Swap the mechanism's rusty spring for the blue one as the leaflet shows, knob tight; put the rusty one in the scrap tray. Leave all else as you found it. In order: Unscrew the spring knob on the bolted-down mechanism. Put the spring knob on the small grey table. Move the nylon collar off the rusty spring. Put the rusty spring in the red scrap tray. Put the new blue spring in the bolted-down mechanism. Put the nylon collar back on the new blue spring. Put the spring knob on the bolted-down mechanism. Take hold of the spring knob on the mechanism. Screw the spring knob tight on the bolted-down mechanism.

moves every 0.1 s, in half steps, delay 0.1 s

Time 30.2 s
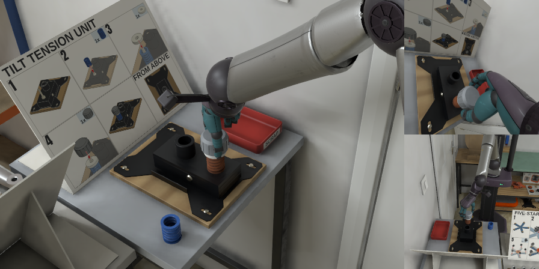C540 R496672453499600499497501600060t515509624i524585625m507584625r490541566l478539559e547566374

R502496498500638498500
R500498496500638498500e414574539
R500498494500618498500
R500500494500574498500
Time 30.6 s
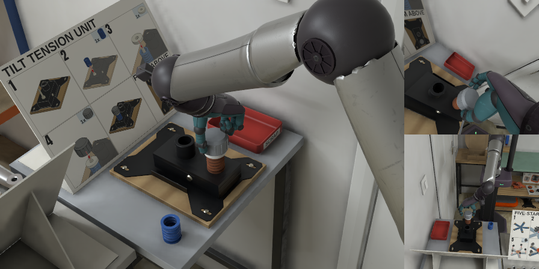C540 R496672454499600500571501570060t515509624i524585625m507584625r490541566l478539559e531575376

hold
hold
hold
hold
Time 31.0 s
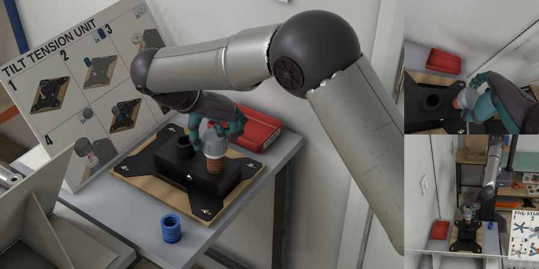C540 R496672453500600501590500544060t515509624i524585625m507584625r490541566l478539559e526581380

hold
R502498500500498500500t500505500i500495500m500495500
R502498500500492500500t500512500i500488500m500488500
R502498500500476500500t500512500i500488500m500488500
R502498500500456500500t500502500i500501500m500501500
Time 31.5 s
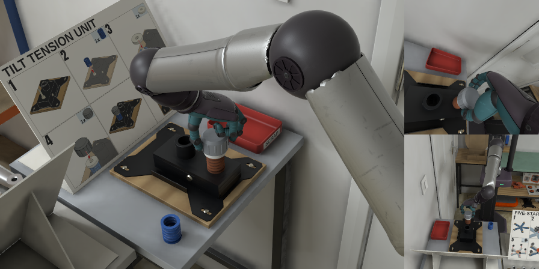C540 R495672453500600500589500545052t515513624i524580626m506580625r490541566l478539559e526581380

R502498500500422500500t500508499i500501500m500501499r500500498l501500499
R502498500500390500500t501517497i499497499m500497498r500500497l501500497e564442470
R504498500500370500500t500519497i499493499m500493498
R506498500500364500500t500522496i499490498m500490498r500500497
